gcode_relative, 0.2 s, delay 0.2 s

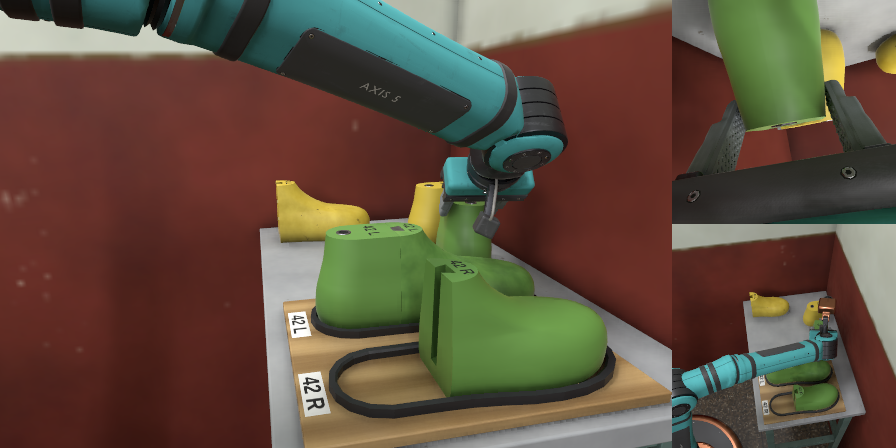R 643 485 101, 3 79 -61, -100 4 0, 64. Camera 435 -175 269, 0 96 -28, 100 -1 -2

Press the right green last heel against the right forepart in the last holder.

G91 G1 X-6.9 Y-15.8 Z46.6 A0.0 B-0.1 C-9.1 S53.6
